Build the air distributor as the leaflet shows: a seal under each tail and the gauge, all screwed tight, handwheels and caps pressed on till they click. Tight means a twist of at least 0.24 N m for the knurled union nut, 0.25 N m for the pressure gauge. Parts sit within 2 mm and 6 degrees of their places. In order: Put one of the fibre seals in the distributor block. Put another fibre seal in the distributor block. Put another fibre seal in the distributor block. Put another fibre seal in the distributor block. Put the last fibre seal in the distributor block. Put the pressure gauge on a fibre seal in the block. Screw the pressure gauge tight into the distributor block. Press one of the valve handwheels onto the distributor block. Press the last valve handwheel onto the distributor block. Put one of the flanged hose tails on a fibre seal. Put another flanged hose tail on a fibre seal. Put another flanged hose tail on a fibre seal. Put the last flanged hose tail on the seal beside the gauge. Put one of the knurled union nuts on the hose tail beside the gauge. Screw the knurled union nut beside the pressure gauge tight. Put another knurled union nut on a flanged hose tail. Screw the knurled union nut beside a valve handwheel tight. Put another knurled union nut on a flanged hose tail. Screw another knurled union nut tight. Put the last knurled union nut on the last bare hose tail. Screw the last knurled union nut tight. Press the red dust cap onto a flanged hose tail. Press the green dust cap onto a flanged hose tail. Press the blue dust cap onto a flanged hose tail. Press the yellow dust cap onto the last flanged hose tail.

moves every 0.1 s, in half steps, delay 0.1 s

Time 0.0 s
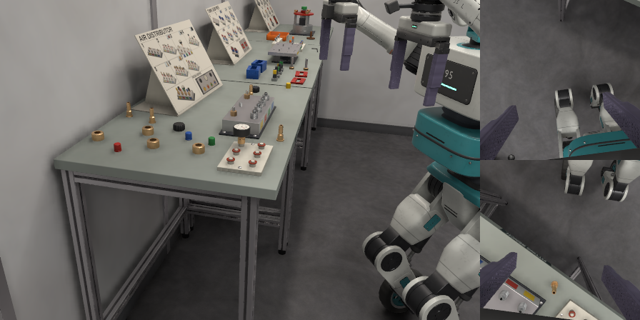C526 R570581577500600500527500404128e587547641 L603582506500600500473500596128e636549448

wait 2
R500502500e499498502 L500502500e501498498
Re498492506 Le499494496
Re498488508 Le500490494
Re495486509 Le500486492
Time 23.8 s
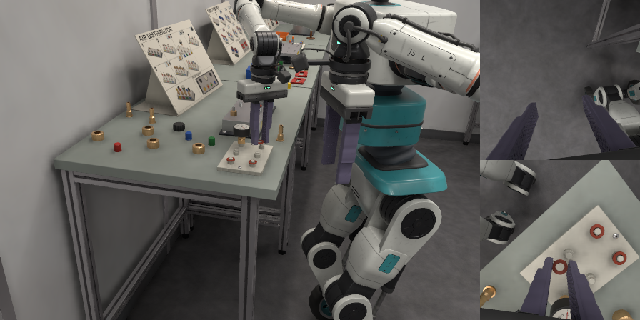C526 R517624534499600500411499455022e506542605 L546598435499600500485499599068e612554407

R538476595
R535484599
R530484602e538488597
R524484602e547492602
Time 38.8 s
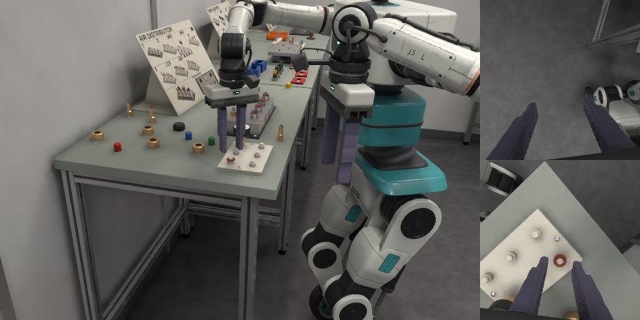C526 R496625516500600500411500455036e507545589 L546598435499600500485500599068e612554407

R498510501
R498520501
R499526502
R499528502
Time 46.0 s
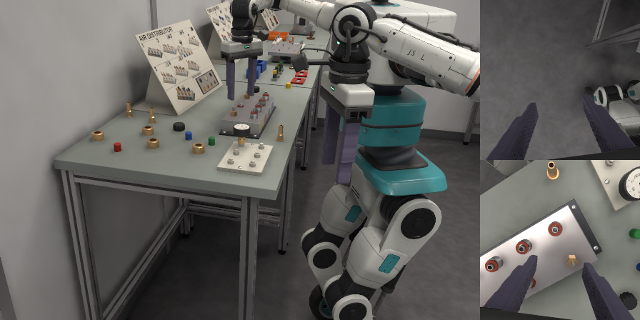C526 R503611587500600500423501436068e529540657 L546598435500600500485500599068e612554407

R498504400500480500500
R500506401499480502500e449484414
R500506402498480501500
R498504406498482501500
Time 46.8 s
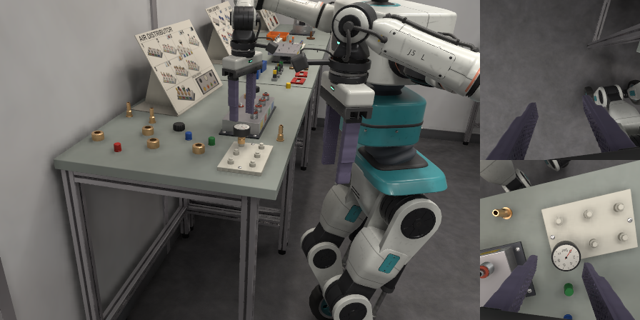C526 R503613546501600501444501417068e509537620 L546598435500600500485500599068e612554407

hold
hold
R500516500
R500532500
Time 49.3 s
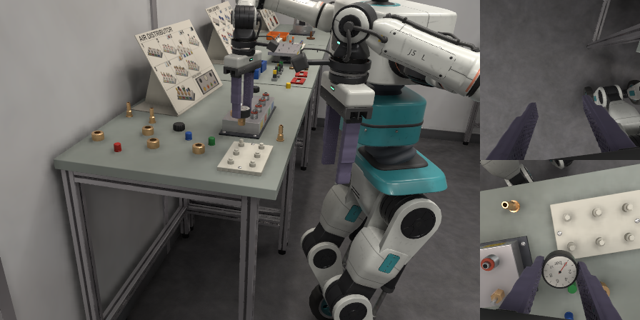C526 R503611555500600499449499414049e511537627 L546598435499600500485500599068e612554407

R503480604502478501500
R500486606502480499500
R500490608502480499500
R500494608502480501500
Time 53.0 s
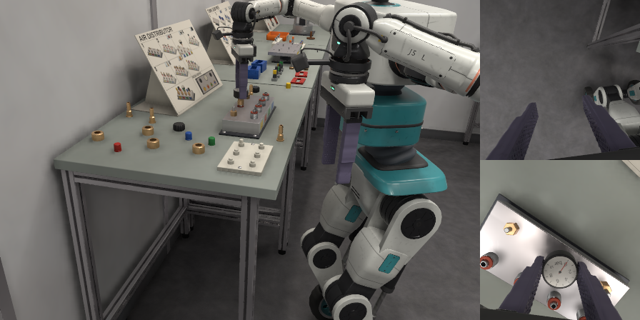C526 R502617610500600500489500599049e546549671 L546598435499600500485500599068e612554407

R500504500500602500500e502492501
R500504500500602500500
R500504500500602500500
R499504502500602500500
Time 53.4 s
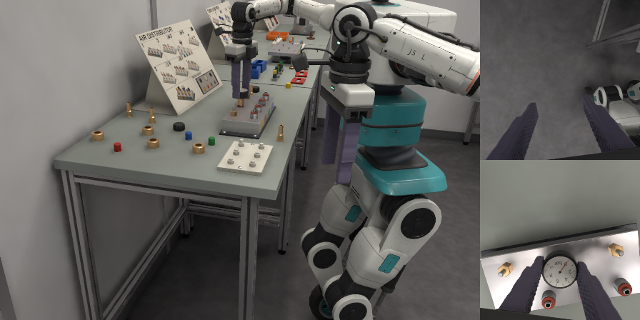C526 R502617610500600500569500572049e546548671 L546598435499600500485500599068e612554407

R499504502500602500500
R500504500500602500500
R500504500500596500500
R500504500500560500500
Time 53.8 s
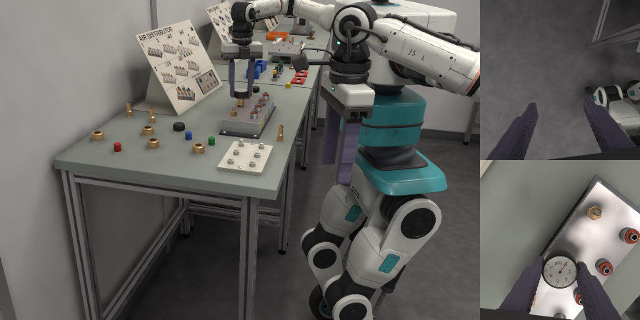C526 R502617610500600500599500513049e546549671 L546598435499600500485500599068e612554407

hold
hold
R499504502500500500500
R500500500
hold
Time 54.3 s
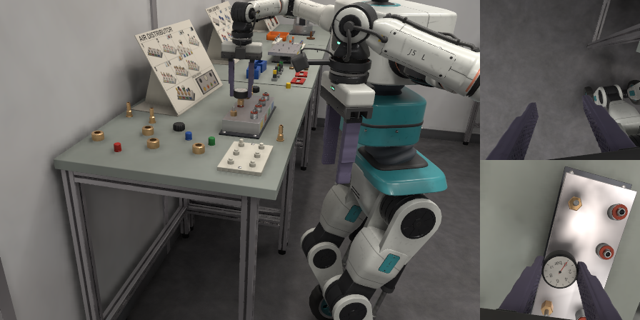C526 R502617610500600500599500486049e546549671 L546598435499600500485500599068e612554407

hold
hold
R500500500500500500515
R500500500500500500512
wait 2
R500500500500496500500
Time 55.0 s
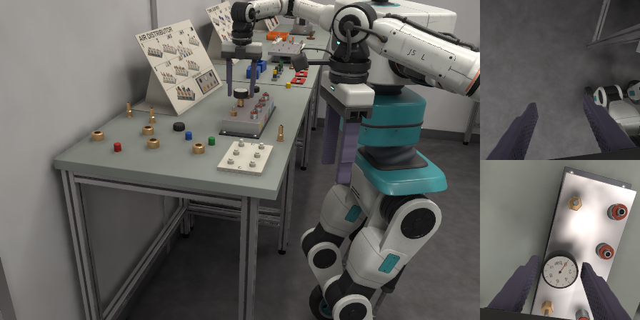C526 R502617610500600500599500486064e546549671 L546598435499600500485500599068e612554407

R500502500500462500500
R500504500500418500500
R499502502500396500500
R499500502500392500500
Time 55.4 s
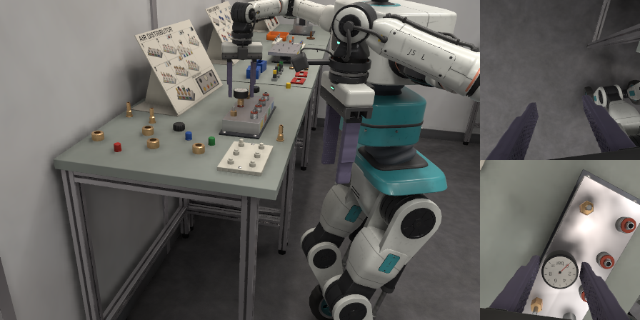C526 R502617610500600500596500527061e546550671 L546598435499600500485500599068e612554407

R500500500500390500500e500498500
R500500500500390500500
R500500500500390500500
R500500500500390500500
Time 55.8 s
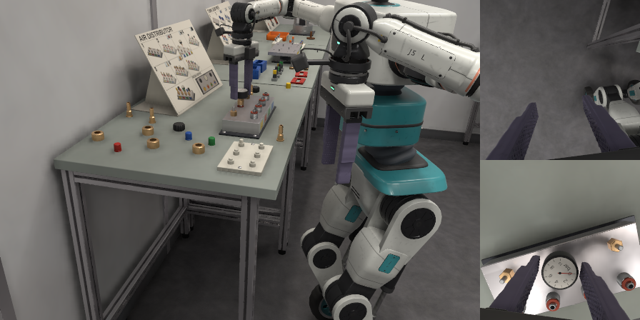C526 R502617610500600500545500589061e546550671 L546598435500600500485500599068e612554407

R500500500500390500500e500498500
R500500500500392500500
R500500500499392502500
R500500500500390500500
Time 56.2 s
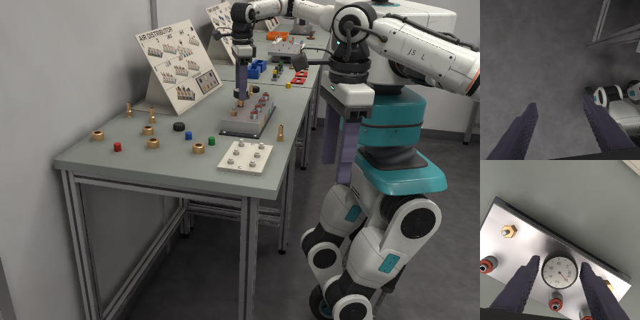C526 R502617610500600501474500597061e546550671 L546598435499600500485500599068e612554407

R500500500500390500500e502496501
R500500500500390500500
R500500500500390500500
R500502500500392500500
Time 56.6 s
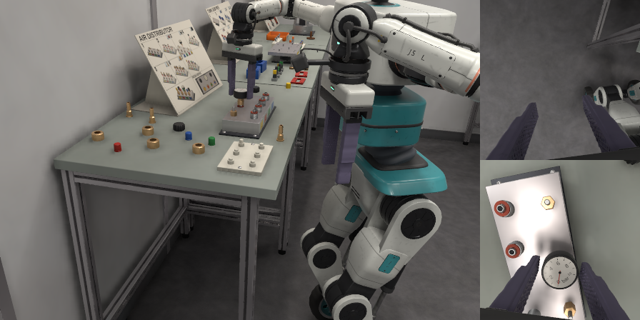C526 R502617610499600500411499545061e546550671 L546598435500600500485500599068e612555407

R500500500500392500500
R500500500500390500500e502496501
R500500500500390500500
R500500500500390500500
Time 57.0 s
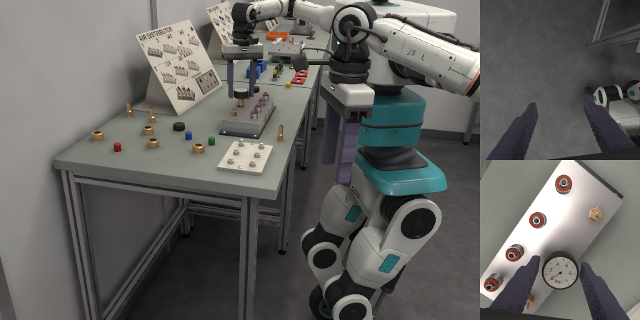C526 R502617610499600500407499464061e547550672 L546598435499600500485500599068e612554407

R500500500501390498500
R500500500501392498500
R500500500500392500500
R500500500499390502500e501494498
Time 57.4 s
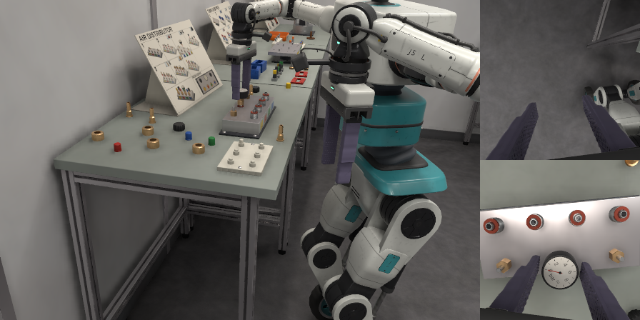C526 R502617610500600499463500407061e546551671 L546598435499600500485500599068e612554407

R500500500500390500500
R500500500500394500500
R500500500500428500500
R502500501500472500500
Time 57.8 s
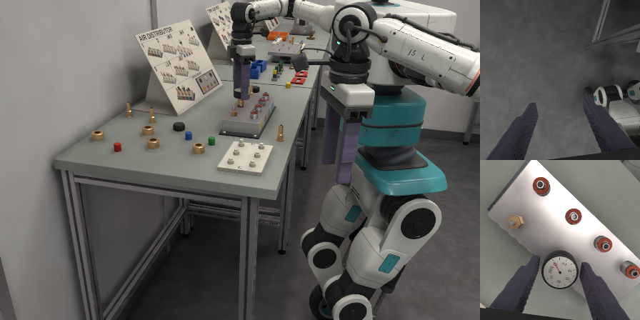C526 R502617610500600499550499413061e546550671 L546598435500600500485500599068e612554407

R500500500502494501500
R500500500502500501478
hold
hold
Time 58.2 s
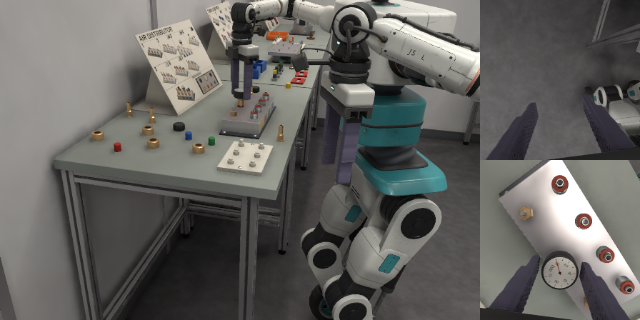C526 R503617610500600500555500417061e546550671 L546598435499600500485500599068e612554407

hold
R500500500498504499500
R500500500498538499500
R500500500500582500500
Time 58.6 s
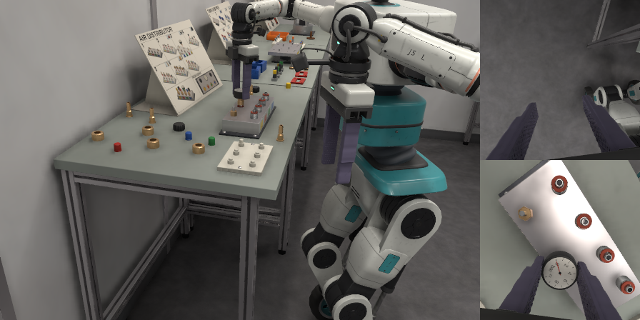C526 R503617610500600500554500416049e546550671 L546598435499600500485500599068e612554407

R500500500500604500500
R500500500500608500500e502492501
R500500500500610500500
R500500500500610500500
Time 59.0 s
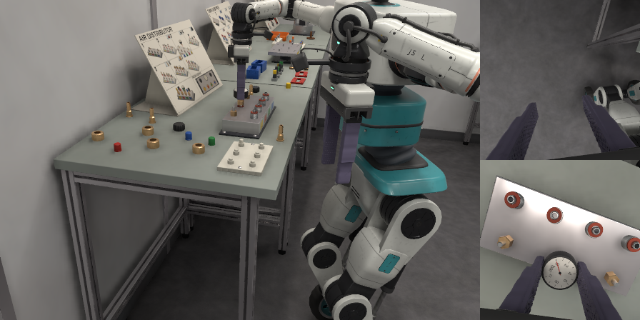C526 R503617610500600500486500401049e546550671 L546598435499600500485500599068e612554407

R500500500500610500500
R500500500500610500500
R500500500500610500500
R499500502500610500500
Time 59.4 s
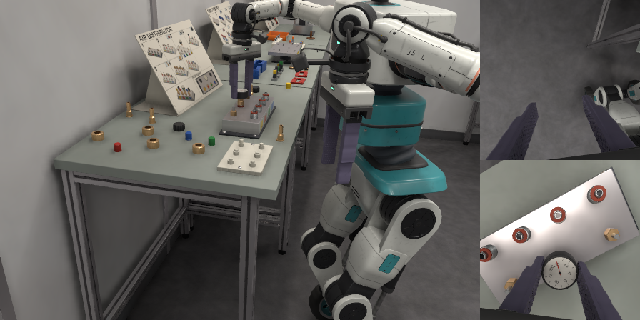C526 R502617610500600500417500444049e546550671 L546598435499600500485500599068e612554407

R499500502500610500500e502496501
R499500502500610500500
R499500502502610501500
R499500502502610501500
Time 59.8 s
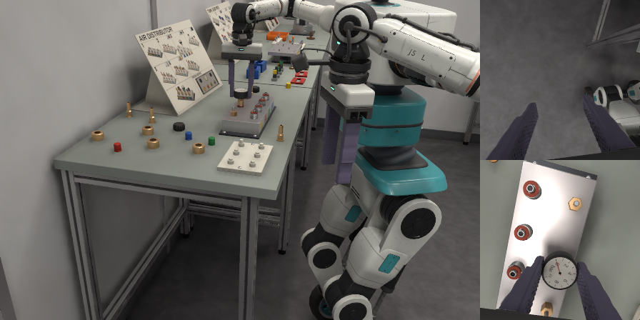C526 R502618610500600500403500524049e546550671 L546598435500600500485500599068e612554407

R499500502500610500500e499494498
R502500501500610500500
R502500501502608501500
R502500501500608500500
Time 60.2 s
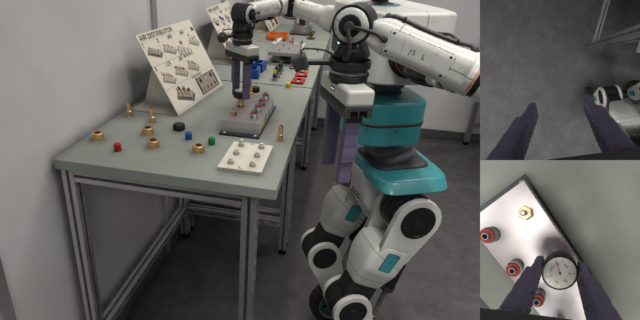C526 R502618610500600500453500588049e546550671 L546598435499600500485500599068e612554407

R502500501500610500500
R502500501500610500500e499496498
R502500501500610500500
R502500501500610500500
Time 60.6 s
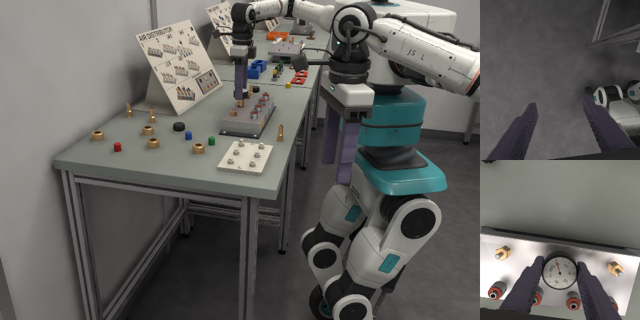C526 R502618610500600500533500594049e546550671 L546598435500600500485500599068e612554407

R502500501500610500500
R502500501500610500500e499496498
R500500500500610500500
R500500500500606500500
